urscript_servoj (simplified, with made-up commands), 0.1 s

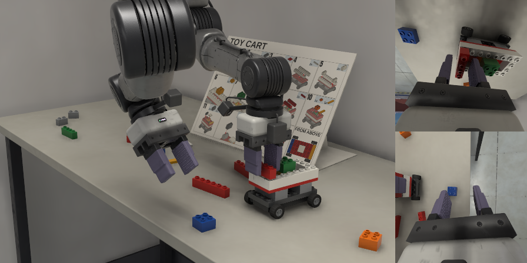R joints 28 32 -123 112 -15 -106 -33, 153 -200 122, 57 -34 -75, -52 -86 0, 48. L joints 6 -5 -54 79 2 -87 10, 293 -83 99, 0 0 -100, 70 72 0, 36. Torso joints 589. Base. Camera 404 -1137 488, -21 93 -29, 97 22 0
right: servoj([0.4810, 0.5632, -2.1502, 1.9518, -0.2603, -1.8573, -0.5762])
right: rq_move(126)
left: servoj([0.1100, -0.0869, -0.9356, 1.3835, 0.0358, -1.5147, 0.1675])
left: rq_move(158)
set_torso([0.589])
set_base([0.000, 0.000, 0.0000])

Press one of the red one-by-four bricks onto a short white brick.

left: rq_move(153)
set_base([0.000, 0.000, 0.0002])
